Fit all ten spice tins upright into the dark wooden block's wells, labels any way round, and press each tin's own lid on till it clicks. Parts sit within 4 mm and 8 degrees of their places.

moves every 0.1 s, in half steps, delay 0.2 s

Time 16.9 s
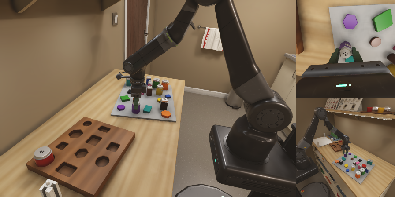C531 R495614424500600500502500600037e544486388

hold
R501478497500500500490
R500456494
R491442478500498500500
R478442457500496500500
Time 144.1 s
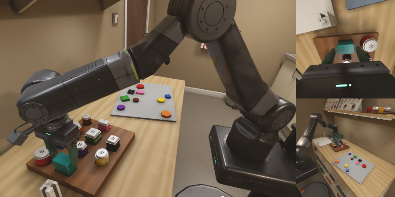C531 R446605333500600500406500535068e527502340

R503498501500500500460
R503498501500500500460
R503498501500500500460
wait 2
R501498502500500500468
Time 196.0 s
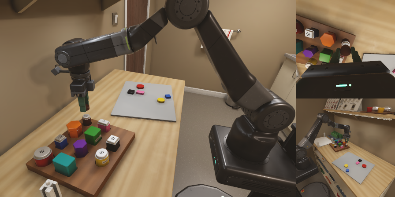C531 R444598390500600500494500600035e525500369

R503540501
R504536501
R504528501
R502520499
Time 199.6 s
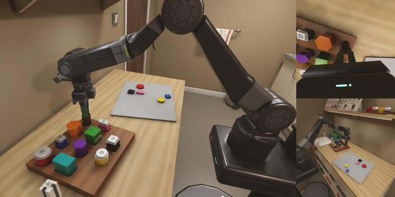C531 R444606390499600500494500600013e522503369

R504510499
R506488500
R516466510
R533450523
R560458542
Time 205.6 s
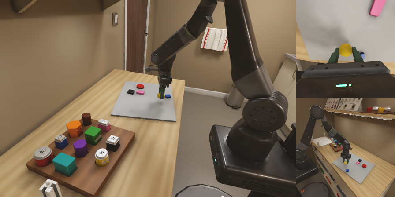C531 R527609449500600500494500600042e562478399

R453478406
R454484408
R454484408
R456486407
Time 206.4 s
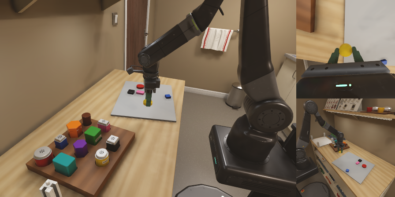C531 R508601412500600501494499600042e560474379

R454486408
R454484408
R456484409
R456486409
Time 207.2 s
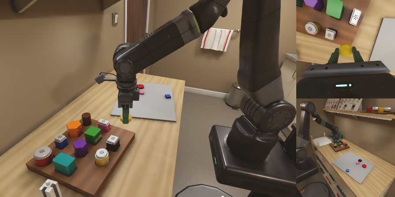C531 R486595371500600500494500600042e556475360

R457494413
R464502426
R471512442
R483518466
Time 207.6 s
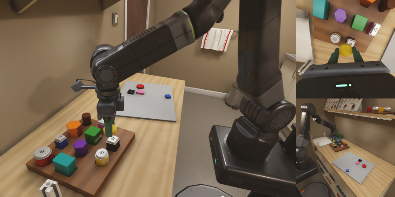C531 R476593350500600500494500600042e550479351

R496520487
R502514499
hold
hold
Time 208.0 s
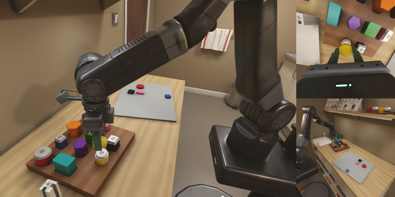C531 R471597341500600500494500600042e546483346

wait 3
R503498503
R504498505
hold
hold
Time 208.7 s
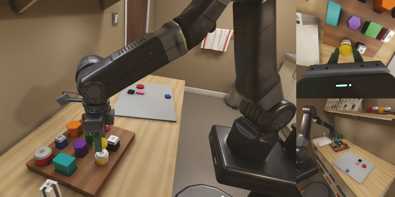C531 R472598342500600500494500600042e546483347

hold
R502516499
R502534499
R503540501
R503536501
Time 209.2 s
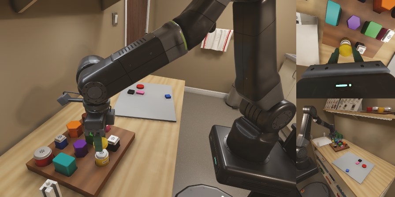C531 R472600342500600500494500600042e544485346

R504528501
R503522501
R503510501
R503502501
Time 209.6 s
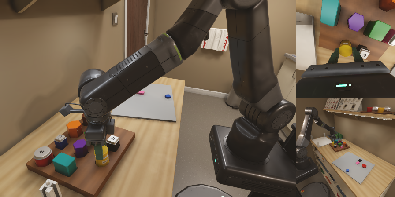C531 R472607342500600500494500600042e541487345

hold
hold
R503502501500500500511
hold
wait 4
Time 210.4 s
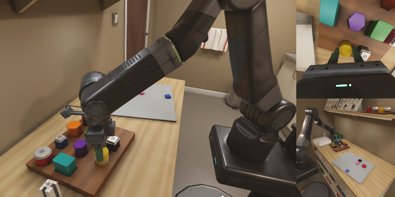C531 R472608342500600500494500600042e540487345

R503490501
R503480501
R501476502
R503480501
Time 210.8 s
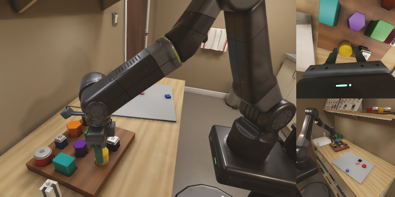C531 R472608342500600500494500600053e541487345

R503486501
hold
hold
R503498501500500500460
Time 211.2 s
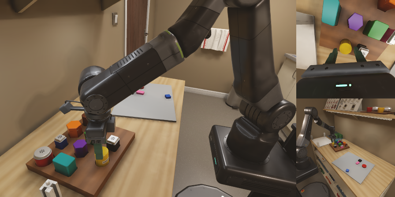C531 R472604342500600500494500600053e543486346

hold
hold
hold
hold
hold
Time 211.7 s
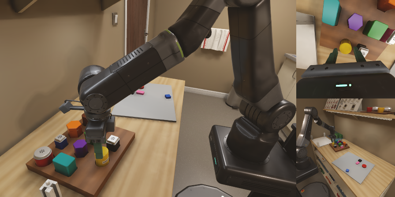C531 R472604342500600500494500600041e543486346

R503500501
R503508501
R503514501
R500518500
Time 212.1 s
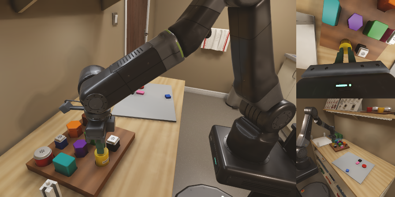C531 R472604342500600500494500600013e542486346

R502520499
R503526501
R503532501
R500532500
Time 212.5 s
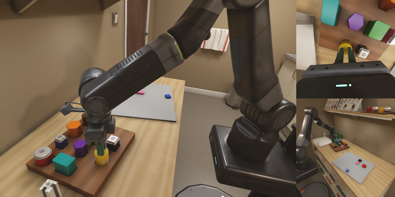C531 R472606342500600500494500600013e541486345

hold
hold
hold
R503510501
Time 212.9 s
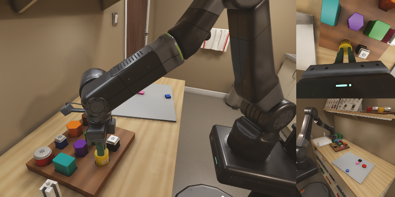C531 R472606342499600500494500600013e541487345

R501488504
R502466520
R507450542500502500500
R511460572500504500500
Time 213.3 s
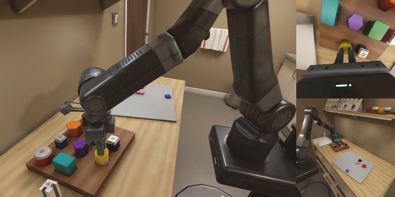C531 R472604343500600500494500600013e542486346

R512478597500506500540
R514492609500506500540
R514502609500506500540
R513506607501506502537
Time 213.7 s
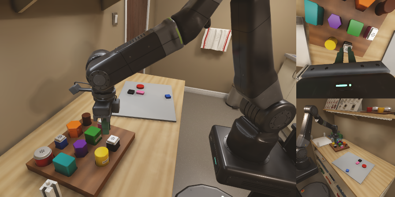C531 R474598363500600500498500600019e546481356

R511506608501506502500
R511506608502506499500
R511508608502506499500
R511508608500506500500
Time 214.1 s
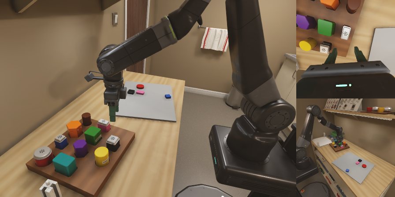C531 R476599384500600500502500600056e546481365

R513508607500504500500
R513508607502504499500
R511506608503506501500
R511508608501506502500
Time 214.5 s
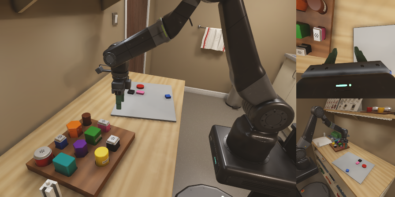C531 R478601408500600499506501600056e544483376

R511508608500506500500
R513508607502506499500
R513508605502506499500
R513508605500506500500
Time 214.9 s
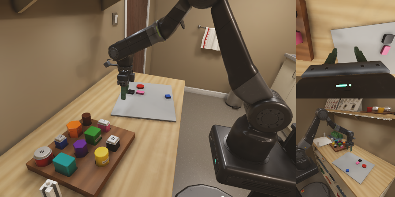C531 R480603432500600499510501599056e542488389

R511508606500506500500
R511510606503506501500
R512516603503506501500
R512522591
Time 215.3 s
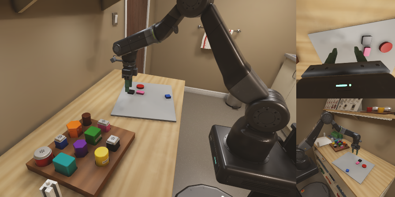C531 R483605456500600499515501599056e540494402

R509526573500504500500
R505526542
R503526516
R501514502
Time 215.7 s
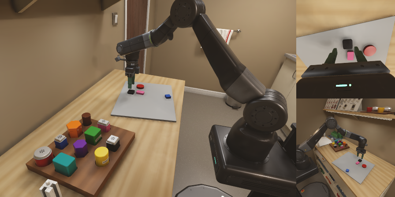C531 R485610475500600499518501598056e538504415

hold
hold
hold
hold
R503498495
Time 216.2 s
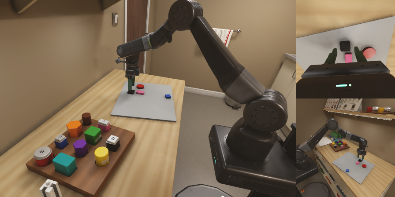C531 R485613476500600500518500598056e537506417

R502498493
hold
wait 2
R499518498
R498534501
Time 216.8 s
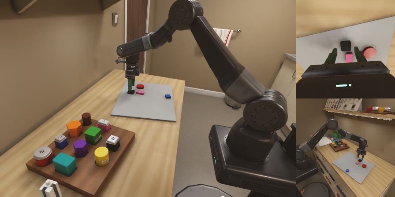C531 R485613475500600500518500598056e537506416

R500538500
R501528497
R501514497
R501502497
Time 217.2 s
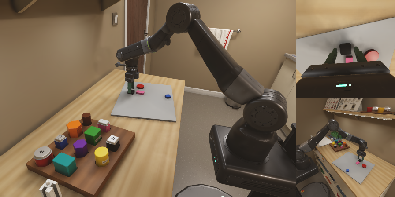C531 R484619476500600500518500598056e535509418

hold
hold
R501498497500502500471
hold
